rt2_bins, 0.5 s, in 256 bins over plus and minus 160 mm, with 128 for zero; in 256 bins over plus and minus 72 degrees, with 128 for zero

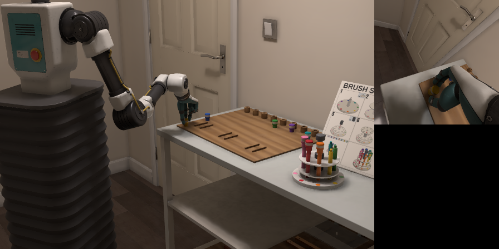R 465 -318 38, 3 0 -100, 100 8 3, 33, tips 15 23 124, 24 71 126, 6 71 125, -10 40 66, -21 39 60. Base. Camera -1347 -1158 691, 86 40 -32, 41 -91 -3

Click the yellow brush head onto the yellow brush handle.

0 128 128 129 128 128 127 210 128 134 128 128 120 128 128 121 128 128 128 128 128 128 128 128 128 128
